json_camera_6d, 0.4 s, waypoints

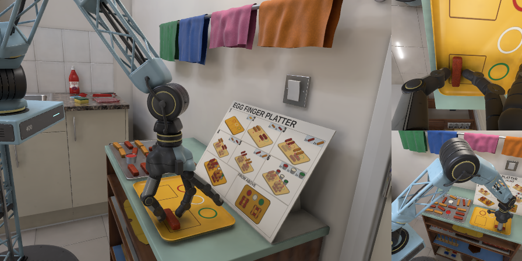R -64 203 691, -1 97 23, 90 -9 43, 24, tips 0 -25 176, 30 125 157, 0 23 178, -30 124 157. Camera 1277, 5 -96 -27
{"arm": {"position": [-0.064, 0.203, 0.691], "rotation": [-0.444, -0.211, 0.871, 0.896, -0.095, 0.434], "gripper": 0.024, "thumb": [0.000, -0.025, 0.176], "index": [0.030, 0.125, 0.157], "middle": [0.000, 0.023, 0.178], "ring": [-0.030, 0.124, 0.157]}}

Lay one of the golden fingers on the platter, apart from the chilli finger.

{"arm": {"position": [-0.072, 0.163, 0.700], "rotation": [-0.436, -0.210, 0.875, 0.900, -0.094, 0.426], "gripper": 0.025, "thumb": [0.000, -0.025, 0.175], "index": [0.030, 0.124, 0.157], "middle": [0.000, 0.023, 0.178], "ring": [-0.030, 0.124, 0.157]}}
